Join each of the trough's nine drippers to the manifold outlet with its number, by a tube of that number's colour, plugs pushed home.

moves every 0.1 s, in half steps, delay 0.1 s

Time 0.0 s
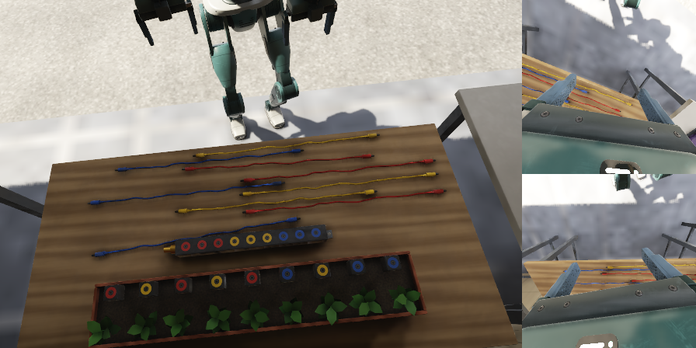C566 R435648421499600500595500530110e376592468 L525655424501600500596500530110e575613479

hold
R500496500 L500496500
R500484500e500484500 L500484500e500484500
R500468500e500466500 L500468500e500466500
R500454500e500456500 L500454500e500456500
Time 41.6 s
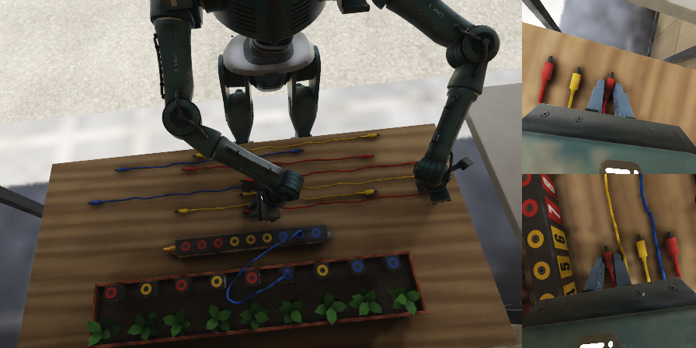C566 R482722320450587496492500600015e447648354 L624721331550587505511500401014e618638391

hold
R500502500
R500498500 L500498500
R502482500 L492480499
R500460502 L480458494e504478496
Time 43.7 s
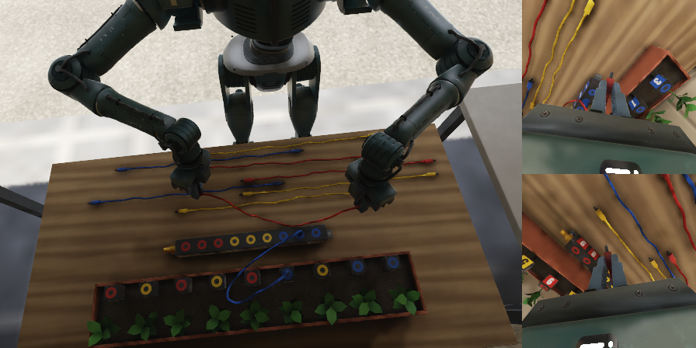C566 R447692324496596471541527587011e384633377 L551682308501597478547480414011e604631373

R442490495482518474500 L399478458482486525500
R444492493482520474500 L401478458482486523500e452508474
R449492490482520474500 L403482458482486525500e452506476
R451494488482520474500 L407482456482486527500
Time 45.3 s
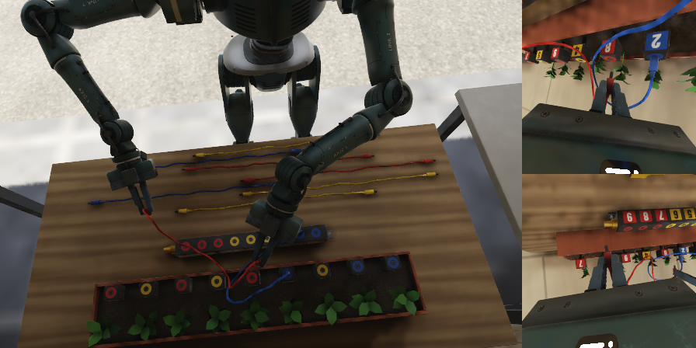C566 R417690310526554420594503533011e367624410 L488672274462553424589498454011e567648363

R506510470 L484512473
hold
hold
hold
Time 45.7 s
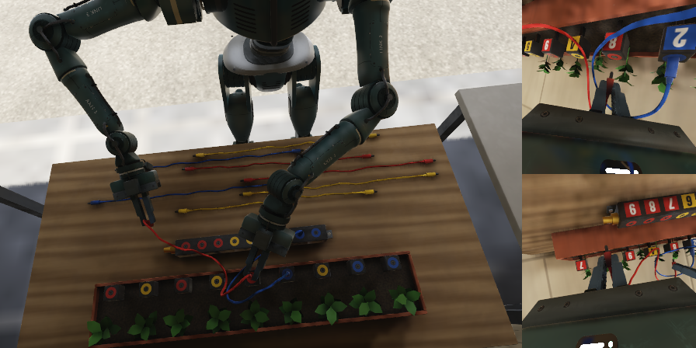C566 R418692304526550417596500529011e369629406 L485675268463550422590499456011e560648363

hold
hold
R498500500
L500500500
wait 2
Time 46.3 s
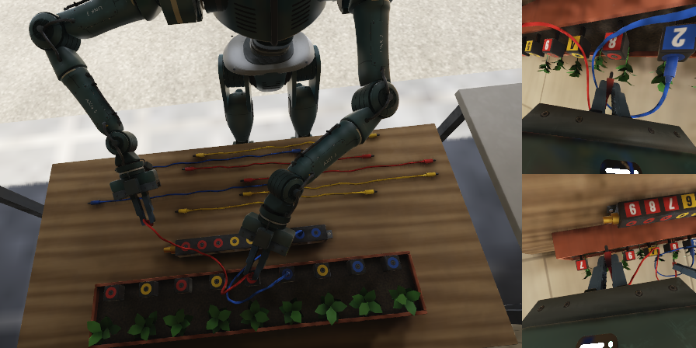C566 R418692304526550417596500529011e369629406 L485675268463550422590499456011e560648363

L498516500
L496532500500500502500
L496530500
L500520500
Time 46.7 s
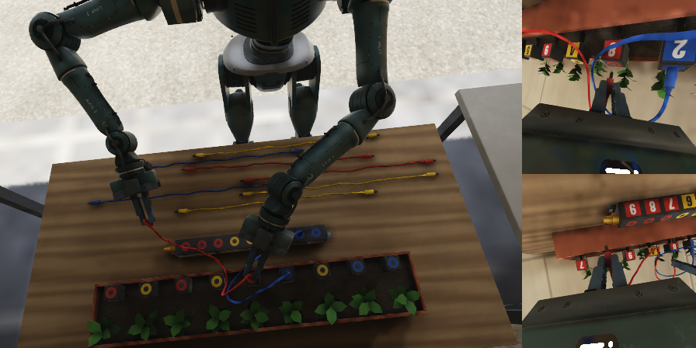C566 R418692304525550417596500529011e369629406 L484679268462550422590500456011e559649364

R500498500 L500514500
L500512500
L500510502
L500510502502500498500
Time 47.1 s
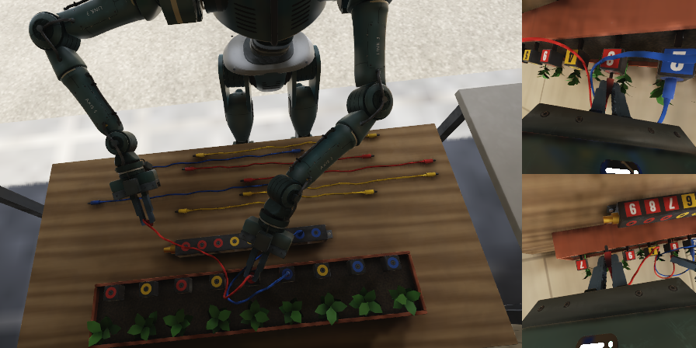C566 R418692304525550417596500529011e369629406 L485682268462550422590500456011e558651364

hold
hold
L500518502
L500528504506502498500
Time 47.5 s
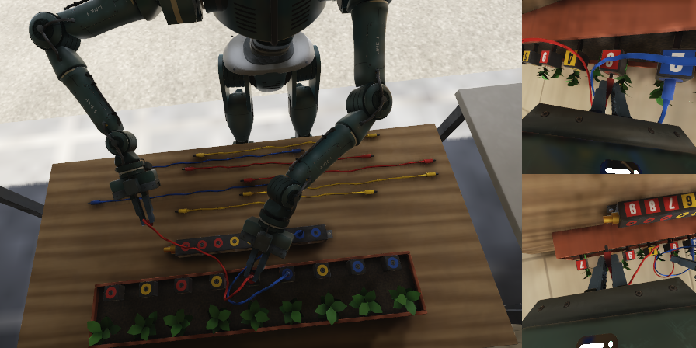C566 R418692304525550417596500529011e369629406 L485682268463550422590499456011e558651364

L500536504508502497500
L502546506510500495500
L502552506512498495500
R498504496 L502556504
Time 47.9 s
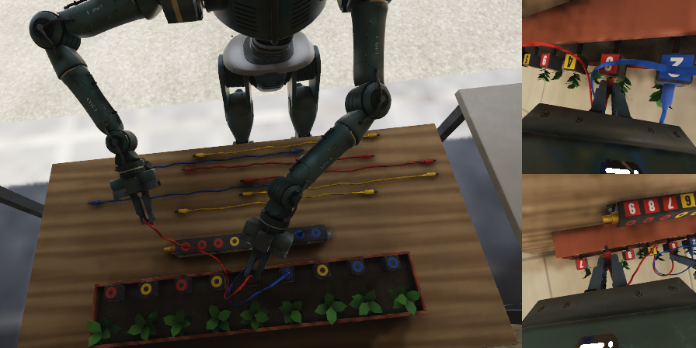C566 R418691305525550417596500529011e369629406 L485684268462551422590499456011e557651365

L502552504512500495500
hold
L502550504512500495500
L500544504510500497500
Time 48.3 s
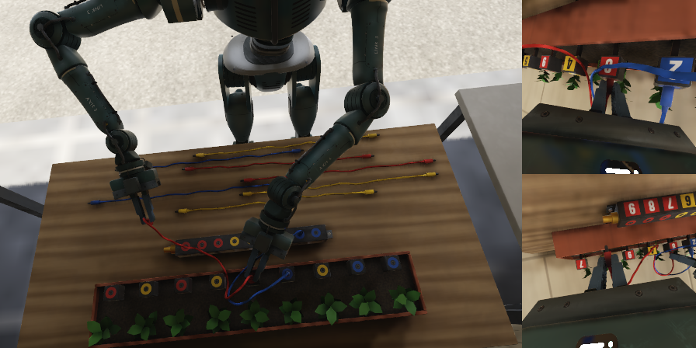C566 R418691305525550417596500529011e369629406 L485684268462550422590499456011e557652365

L500532502508500499500
L500518502504500500500
L498506500502500500500
L498496500500500500500e504494496
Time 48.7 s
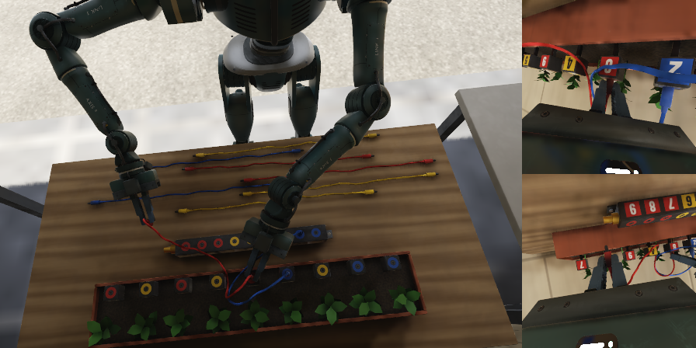C566 R418692304525550417596500529011e369629406 L485684268462550422590499456011e557652365

L498494500498500502500
hold
hold
hold
L498496500500500500513
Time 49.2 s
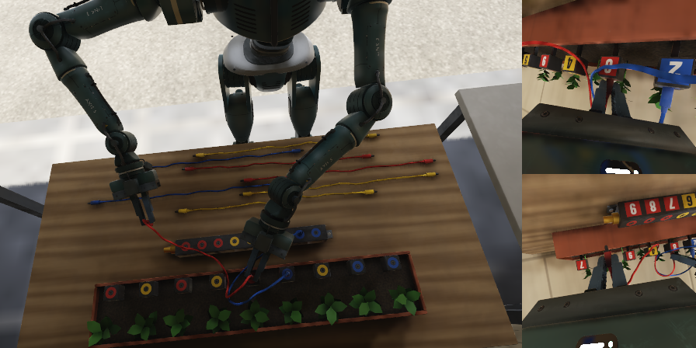C566 R418692304525550417596500529011e369629406 L485684268462550422590500456011e558652365

L498500500
hold
R504500500 L502506502
R528500506 L505500506
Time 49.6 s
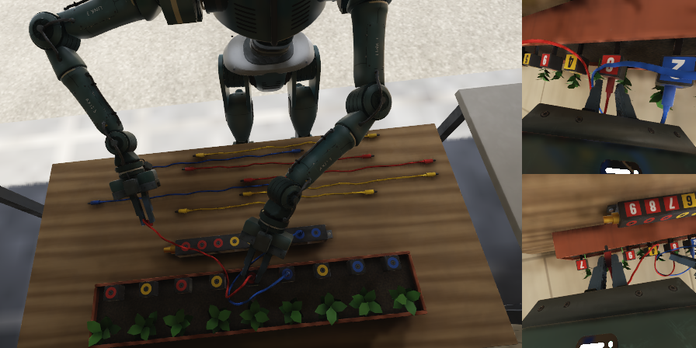C566 R418692304525550417596500529011e369629406 L484684268462550422590500456024e558652365

R555500515 L511492517
R579502516 L519484536
R595502516 L528478554
R588506505 L536476573
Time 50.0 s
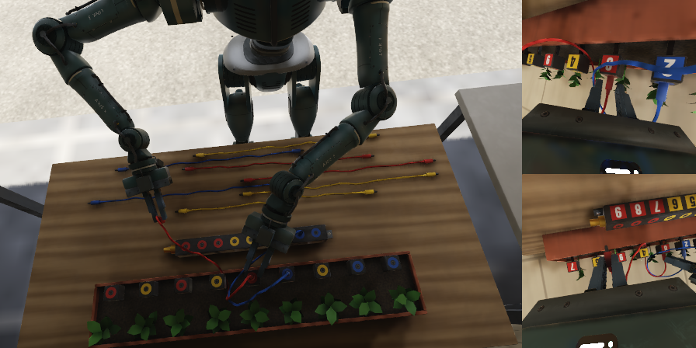C566 R428692306526550417596500529011e370632404 L486682272462550422590500456024e563654366

R571508490 L543476586e582518531
R552510476 L546480594e583514535
R533512467 L546482594
R523518460 L546484596
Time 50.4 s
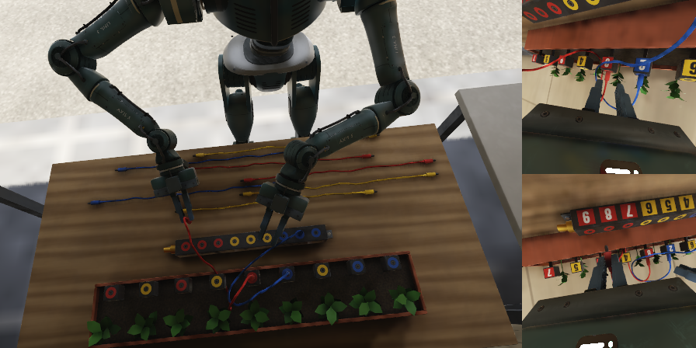C566 R444693305525550417596500529011e375641396 L495677290462549422590500456024e580658372

R518518457 L545484592
R513516461 L538488579
R508514471 L529492559
R505508482 L515496533
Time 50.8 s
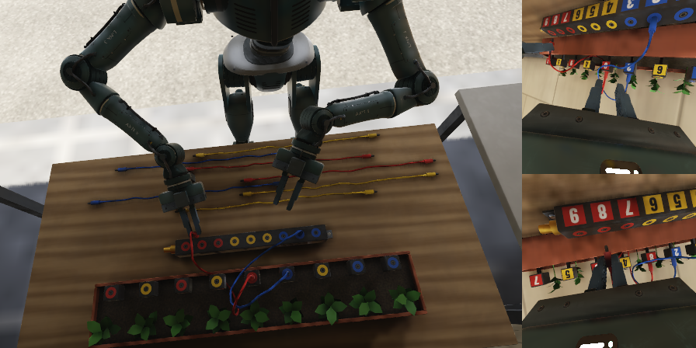C566 R448697296526550417596500529011e381647389 L505674309462550422590500456024e594660381

hold
L500502500
hold
hold
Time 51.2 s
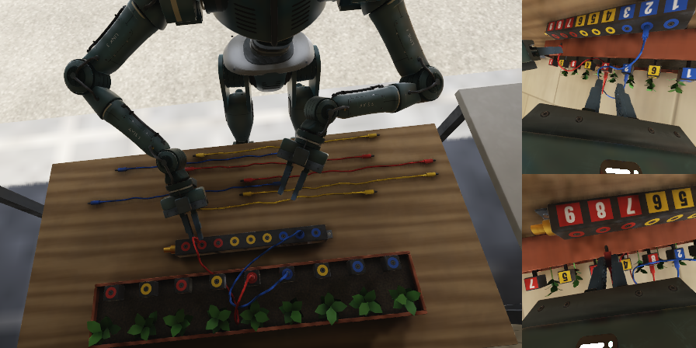C566 R449698294526550417596500529011e382648388 L507673314462550422590500456024e597661384

L500500500
R500512500
R502530496
R504534496
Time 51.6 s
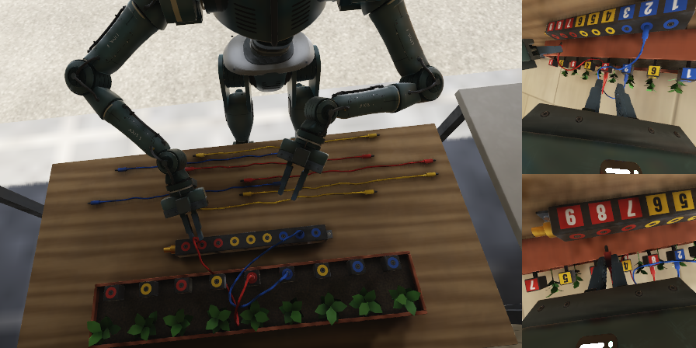C566 R449700294525550417596500529011e382648388 L507673314462550422590500456024e597661384

R502524498
R500514500
R500510500
R500512500502500500500
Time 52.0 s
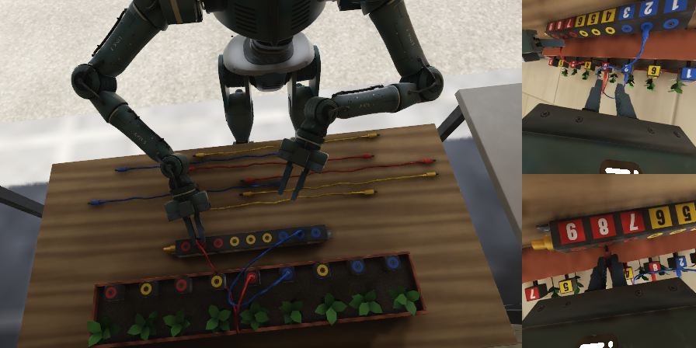C566 R450705293526550417596500529011e384652388 L507673314462550422590500456024e597661384

R500512500
hold
R500508502502500500500
hold
hold
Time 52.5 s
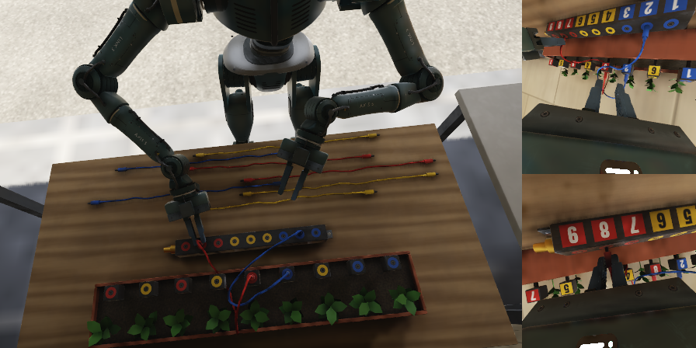C566 R449706293525550417596500529011e385652388 L507673314462550422590500456024e597661384

R500520502504500500500
R500530504506500502500
R499538508510500503500
R497548510512500503500
R497556512514500503500
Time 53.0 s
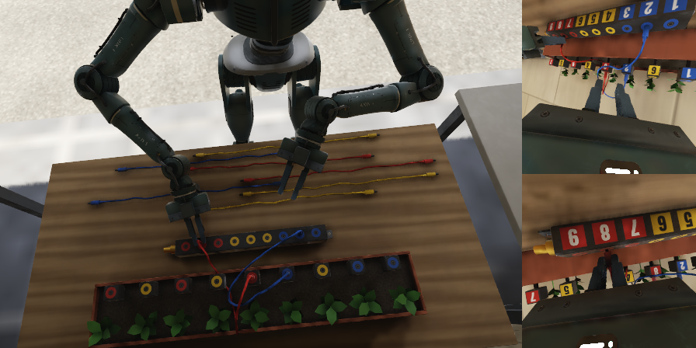C566 R449707293525550417596500529011e385653388 L507673314462550422590500456024e597661384

R497560512
R497556512
hold
R497554512
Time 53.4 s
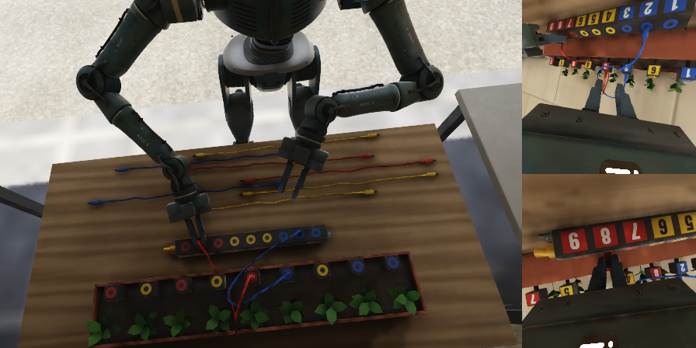C566 R449708293525550417596501529011e386654388 L507673314462549422590500456024e597661384

R497548512514500503500
R497534508510500501500
R500520504506500500500
R500508502502500500500
